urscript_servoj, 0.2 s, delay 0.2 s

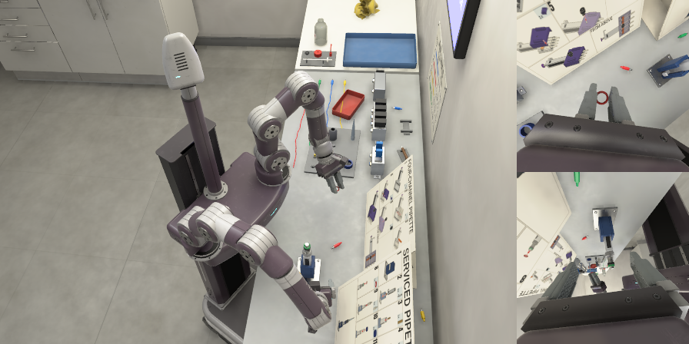R joints 0 43 25 74 -143 -77 29, 417 -55 226, -48 58 -66, -77 -64 -1, 94. L joints 67 -4 52 126 87 28 13, 240 341 195, 46 -12 -88, -25 -97 0, 24. Torso joints 775. Base. Camera 866 -647 1707, -47 44 -76, 76 64 -10
servoj([-0.0082, 0.7431, 0.4305, 1.2978, -2.4993, -1.3443, 0.5047]) # right
rq_move(0) # right
servoj([1.1676, -0.0696, 0.9071, 2.1942, 1.5157, 0.4903, 0.2328]) # left
rq_move(191) # left
set_torso([0.775])
set_base([0.000, 0.000, 0.0000])

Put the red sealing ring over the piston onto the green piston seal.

servoj([-0.0080, 0.7423, 0.4309, 1.2988, -2.4990, -1.3443, 0.5039]) # right
servoj([0.7790, -0.1119, 0.8485, 2.2566, 1.5189, 0.4936, 0.3073]) # left
rq_move(201) # left
set_base([0.000, 0.000, -0.0001])
